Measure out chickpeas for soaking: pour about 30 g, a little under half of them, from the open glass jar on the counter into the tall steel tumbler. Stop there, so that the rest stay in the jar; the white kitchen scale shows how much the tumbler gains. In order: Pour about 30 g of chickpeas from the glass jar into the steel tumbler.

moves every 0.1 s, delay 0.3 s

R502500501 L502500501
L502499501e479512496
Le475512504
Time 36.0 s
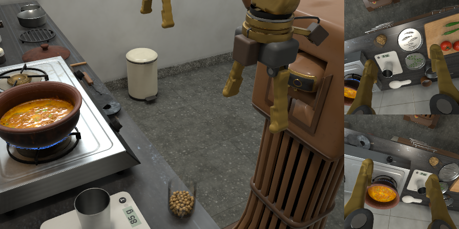C535 R489573452500600500551500414100e533519519 L531579363500600500550500414100e605514396

Le471513511
Le469514514
L501502503499500501500
L501506506498501503500
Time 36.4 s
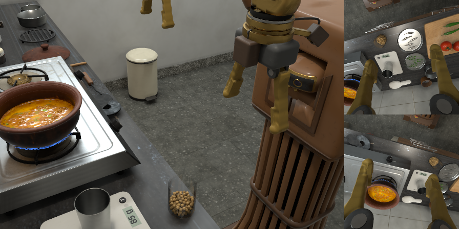C535 R489573452500600500551500414100e533519519 L532579363500600500550500414100e604514398

L501516512497501506500
L502527520496502510500
L501539527494503514500
L500547532492503517500e498501521
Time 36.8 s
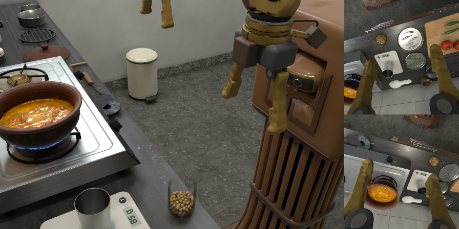C535 R488573452500600500551500414100e533519519 L531580363499600499550500413100e601514405

L500552534491503519500e495503520
L499553534491503520500
L498554534491504520500
L498555532490504520500
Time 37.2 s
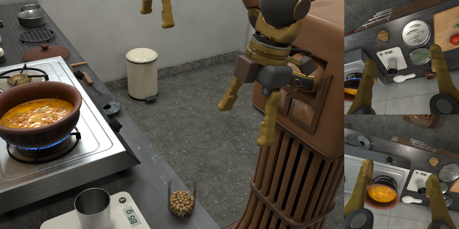C535 R489573452500600500551500414100e533519519 L531593371484599493547501412100e606512413

L496555531490504520500
L495555530491504521500
L492555528491504521500e442532467
L490555525492504521500e432545457
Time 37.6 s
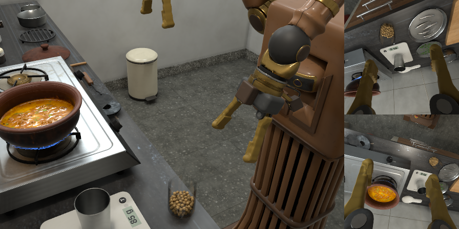C535 R489573452500600500551500414100e533519519 L529615384459589481543501410100e607512419

L488551519492503518500e432555452
L488545513494503515500e440559449
L489534507496502510500e456551456
L492524503498501506500e471540466
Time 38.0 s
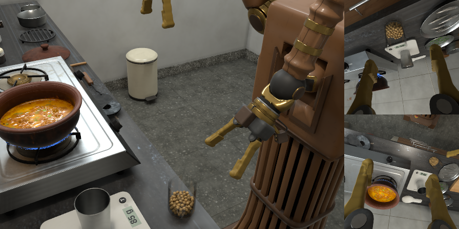C535 R489573452500600500551500414100e533519519 L527632392440576475539500408100e592519412

L495513501499500503500e483526477
Le491516486
L500501501500500501500
L501500501
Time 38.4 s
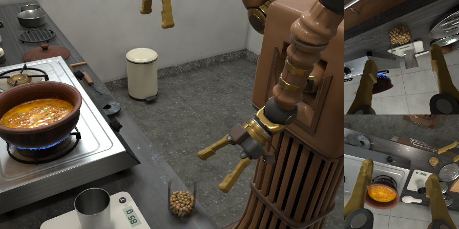C535 R489573452500600500551500414100e533519519 L522646395429565472536500407100e576535399

hold
hold
hold
hold
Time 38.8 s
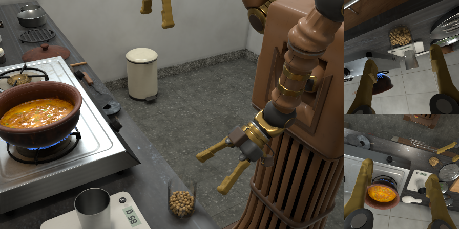C535 R489573452500600500551500414100e533519519 L522647395429564472536500407100e575538397

L502499502
hold
hold
L502499501
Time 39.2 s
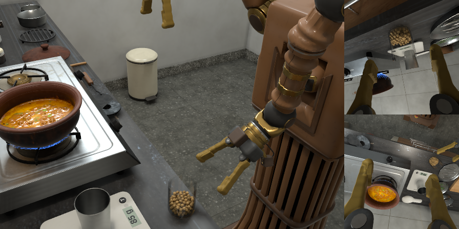C535 R489573452500600500551500414100e533519519 L522647395429564472536500407100e575538396

hold
hold
L496504499
L490510497
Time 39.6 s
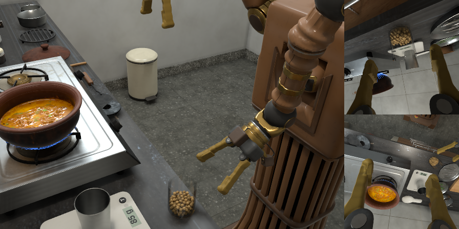C535 R489573452500600500551500414100e533519519 L522647395429564472536500407100e575538397

L481517494
L475523491
L472525490e484536479
L473525489e485539476
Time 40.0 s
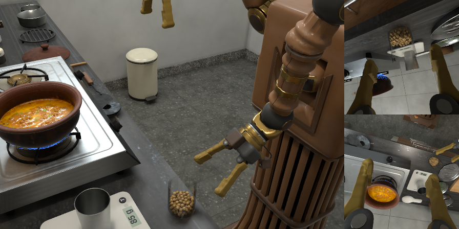C535 R489573452500600500551500414100e533519519 L520649394429564472536500407100e574539396

L477522491e488535479
L481518492500500500490
L486513495
L491508497
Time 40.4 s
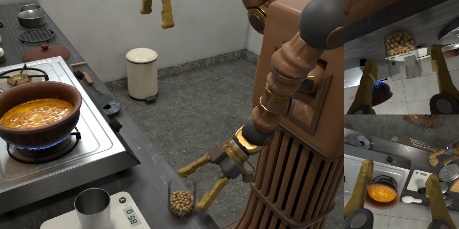C535 R489573452500600500551500414100e533519519 L509658390429564472536500407100e569548392

hold
hold
hold
L502500501500500500469
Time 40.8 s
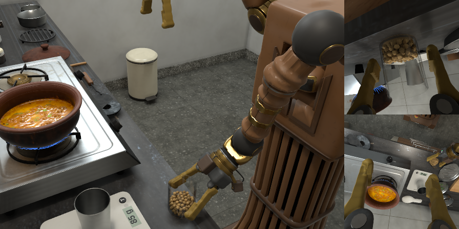C535 R489573452500600500551500414100e533519519 L505662388429564472536500407090e567555389

hold
hold
hold
hold
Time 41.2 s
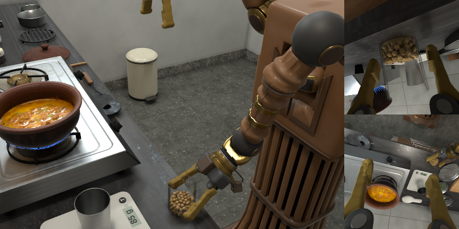C535 R489573452500600500551500414100e533519519 L504663388429564472536500407083e566555389

hold
hold
hold
hold
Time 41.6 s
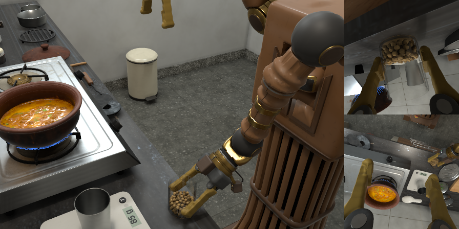C535 R489573452500600500551500414100e533519519 L504663388429564472536500407067e566555389

hold
Le499510490
Le502514478
Le505518467
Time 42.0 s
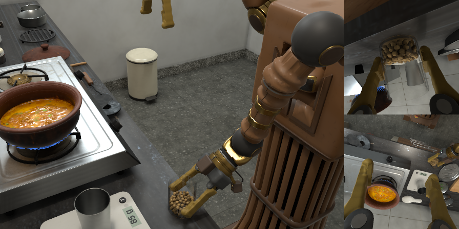C535 R489573452500600500551500414100e533519519 L504663388429564472536500407067e566555389

L501499501e507522462
L501496501e507519468
L501491500
L498481500501500501500
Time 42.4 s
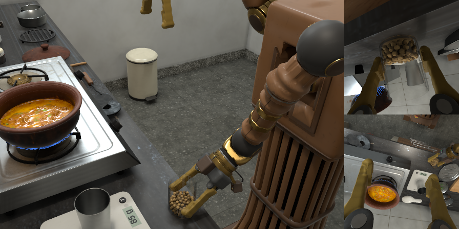C535 R489573452500600500551500414100e533519519 L504663388429564472536500407067e567557384

L494468500502499501500
L486456500504497501500
L476449499509495501500
L467449499514493501500
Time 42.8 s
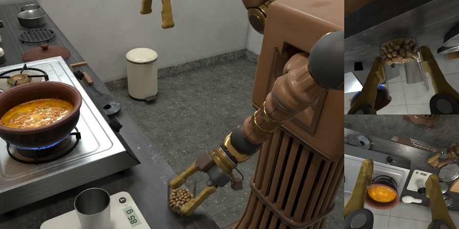C535 R488573452500600500551500414100e533519519 L504659388429565473536501407067e570559376

L460454498517491502500
L457461498519491502500e498497508
L458469498520490502500
L460475498520490502500
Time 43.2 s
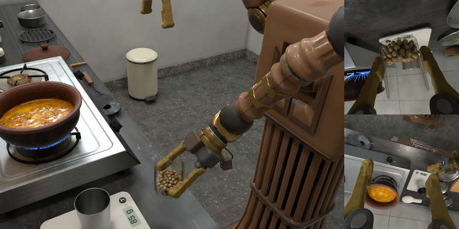C535 R489573452500600500551500414100e533519519 L494643387430567476542512410067e576547378

L462479500520490503500e484518509
L463482502520491503500e482528500
L464485502520491503500e482538490
L467488501520491503500
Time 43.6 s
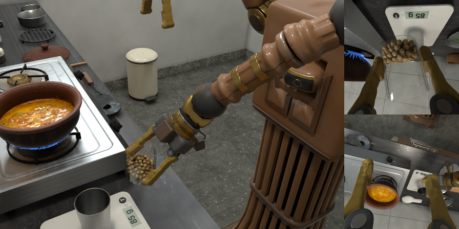C535 R489573452500600500551500414100e533519519 L478633386431571484553533422067e576543381

L471492501520490503500
L475495500520490503500
L478497500520490503500
L481499500520490502500
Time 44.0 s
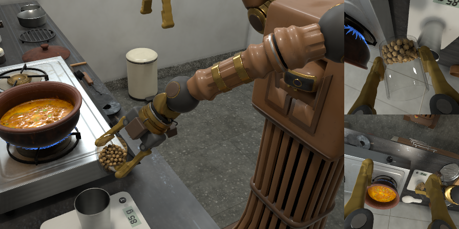C535 R488573452500600500551500414100e533519519 L464627386430571493559552439067e572549381

L484501501520490502500
L489502501520491503500
L494502502520493504500
L498502502518495505500
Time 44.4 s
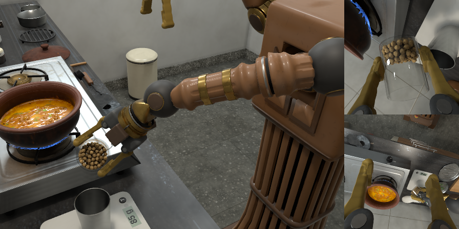C535 R488573452500600500551500414100e533519519 L454626385429570502564566461067e569562376

L501501503516497505500
L504500503512498505500
L505498504508500505500
L506497504505500503500
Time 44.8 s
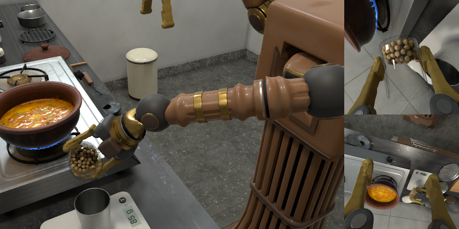C535 R488573452500600500551500414100e533519519 L450628385426566511564575482067e568572373

hold
hold
hold
hold
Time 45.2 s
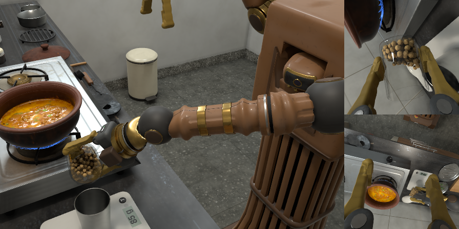C535 R489573452500600500551500414100e533519519 L450629385423561519561579493067e569576369

hold
hold
L506499503505500503500
L506502503510500505500
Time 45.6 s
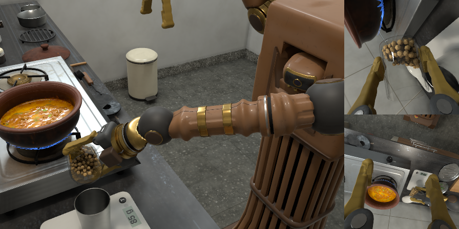C535 R488573452500600500551500414100e533519519 L450629385423561519561579493067e569576369

L506504501514500507500
L506502501515500507500
L506497500516500507500
L506493500516500507500
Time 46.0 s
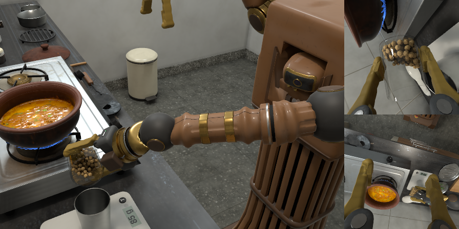C535 R489573452500600500551500414100e533519519 L450630385421557523558581499067e570579367

L506491498515499507500
L507490498515499507500
L507489499514500507500
L507489498514500507500
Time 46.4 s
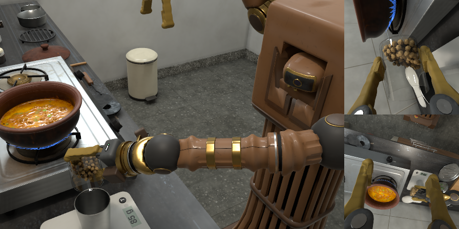C535 R489573452500600500551500414100e533519519 L450631384417545534552584515067e573590363

L506489498514500507500
L506489497514499506500
L506489497513499506500
L506490498510499505500
